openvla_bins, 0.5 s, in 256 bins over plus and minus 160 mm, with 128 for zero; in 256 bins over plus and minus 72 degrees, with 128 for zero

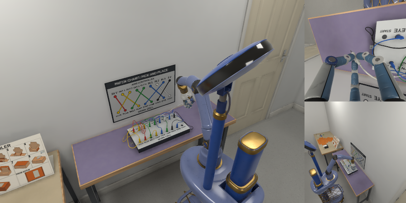R 303 34 1618, 35 75 57, -93 21 31, 9, tips 0 -11 145, 12 5 146, -13 6 146. Base. Camera 1157, -6 -82 -57

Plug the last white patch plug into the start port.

95 167 105 135 102 175 0 128 128 128 128 128 128 128 128 128 128 128 128
